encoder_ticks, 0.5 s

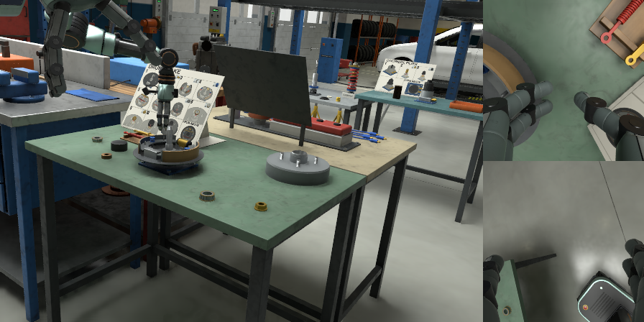R joints -8 112 139 -110 61 25, 434 -368 405, 42 -15 -90, -75 -61 -25, 126, tips 0 -75 146, 12 74 147, -12 74 147. L joints 2 49 73 54 -81 -107, 402 554 97, 0 -7 -100, 5 100 -7, 22, tips 0 20 146, 12 -19 147, -12 -19 147. Torso joints 885. Base. Camera 591 -994 490, 6 95 -31, 100 -3 8
1953,3328,3627,799,2737,2332,126,0,-75,146,12,74,147,-12,74,147,2066,2604,2874,2662,1124,835,22,0,20,146,12,-19,147,-12,-19,147,885,0,0,2048

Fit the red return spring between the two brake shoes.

1952,3328,3626,799,2737,2332,126,0,-75,146,12,74,147,-12,74,147,1980,2673,2820,2761,1191,524,22,0,20,145,12,-19,147,-12,-19,147,885,0,0,2048
